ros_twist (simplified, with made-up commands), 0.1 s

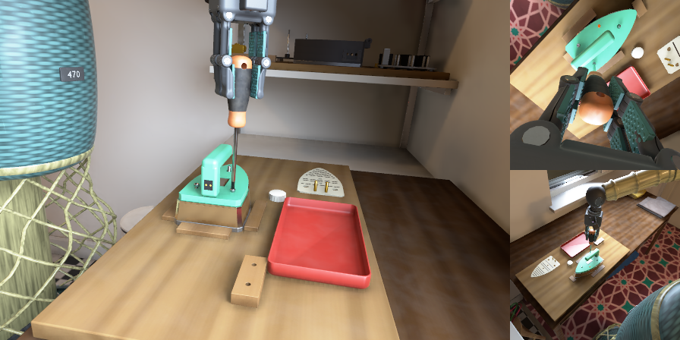R 607 -102 238, 0 0 -100, 73 68 0, 31. Camera 798 -593 280, -29 90 -31, 94 32 5

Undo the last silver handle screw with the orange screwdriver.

twist: {linear: {x: -0.004, y: 0.007, z: 0.000}, angular: {x: 0.00, y: -0.04, z: 1.78}}
gripper: {position: 0.026}
